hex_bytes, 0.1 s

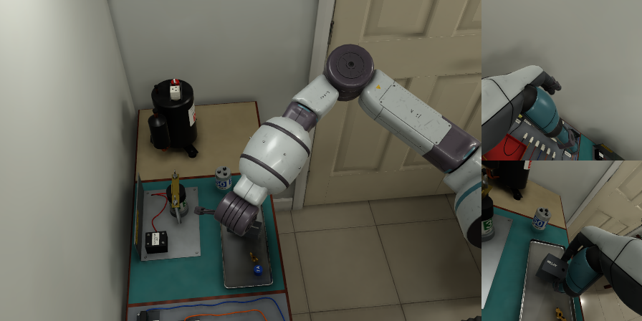R -3 1181 743, 0 100 0, 33 0 94, 22, tips 21 28 153, 23 86 155, 9 55 80. L -2 835 147, -48 44 76, 79 -17 59, 119, tips 21 13 152, 30 -130 154, 6 -130 154. Base. Camera 1259, -1 77 63, 100 1 0

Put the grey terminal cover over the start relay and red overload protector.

8368366D1804800713F14800800800800800800800800800800800800800800800000800800800800800800800800800800800800
